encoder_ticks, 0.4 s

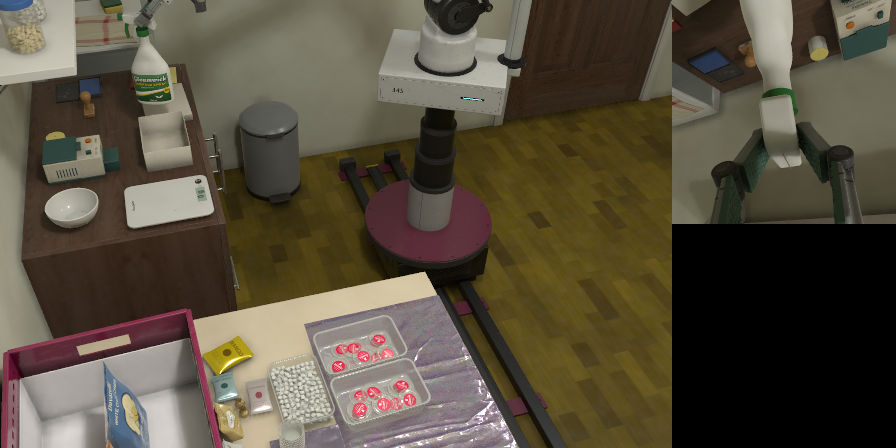R joints 61 31 112 -16 48 23, 405 -796 438, 14 -69 -71, 98 21 -1, 25. Torso joints 330. Base. Camera 2035 99 1299, -73 -16 -67, -22 98 0
2747,2396,3322,1864,2591,2305,25,330,0,0,2048

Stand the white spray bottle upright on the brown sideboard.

2722,2591,3185,1635,2742,2698,14,330,0,0,2048
